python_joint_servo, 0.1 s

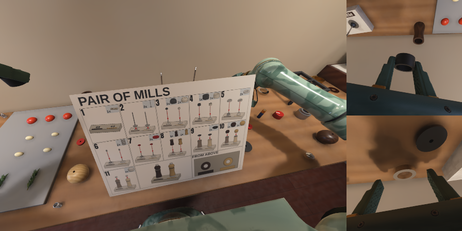R joints 53 62 -42 106 83 -76 40, 581 -330 49, 57 19 -80, -30 95 1, 79. L joints 124 74 -74 131 130 -105 74, 430 269 296, 57 -19 -80, 33 94 1, 32. Torso joints 282. Base. Head -9 51. Camera 165 -12 431, 62 -10 -77, -16 -99 0
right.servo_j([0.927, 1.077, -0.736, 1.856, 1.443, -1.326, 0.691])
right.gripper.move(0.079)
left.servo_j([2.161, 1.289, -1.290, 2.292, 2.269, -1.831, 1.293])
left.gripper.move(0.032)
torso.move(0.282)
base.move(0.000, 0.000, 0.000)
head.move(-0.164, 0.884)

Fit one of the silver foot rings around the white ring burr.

right.servo_j([0.933, 1.035, -0.749, 1.827, 1.384, -1.331, 0.734])
left.servo_j([2.158, 1.225, -1.296, 2.270, 2.280, -1.750, 1.182])
left.gripper.move(0.000)
head.move(-0.163, 0.884)
